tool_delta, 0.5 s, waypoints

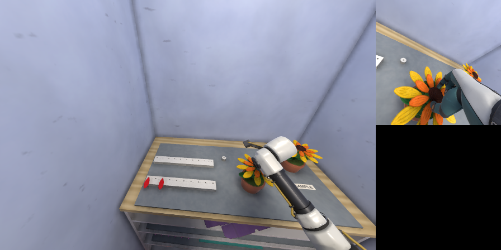R 352 495 426, 1 100 0, 43 0 90, 21, tips 14 22 124, 15 72 125, 6 44 66, -10 41 59, -22 40 54. Base. Head -10 31. Camera 678, 0 53 85, 100 0 0

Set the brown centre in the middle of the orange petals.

R500500500500500500506t500495500i500505500m500500500r500500500l500500500 B500500500 E500500
